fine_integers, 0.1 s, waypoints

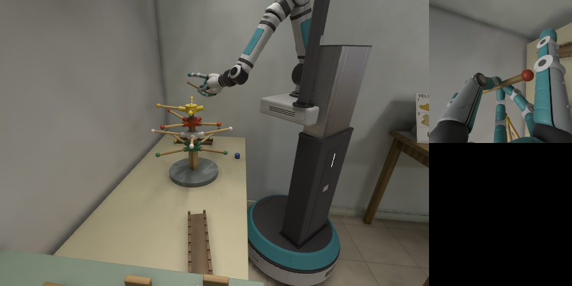R 408 419 389, 90 27 -35, -44 54 -72, 7, tips 0 -11 145, 99 -32 141, 6 10 146, -6 10 145, -89 -29 145. Base. Camera -561 1008 576, 75 -52 -41, -57 -82 0
40760,41943,38850,-10708,16231,-3947,656,0,-1062,14504,9921,-3211,14054,607,979,14557,-647,976,14527,-8942,-2887,14530,0,0,0

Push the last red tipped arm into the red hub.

38915,41831,39425,-11371,14844,-4684,1798,0,1794,12131,9938,-3282,13970,-693,-1521,12457,774,-1406,12527,-8911,-2867,14545,15,-28,0
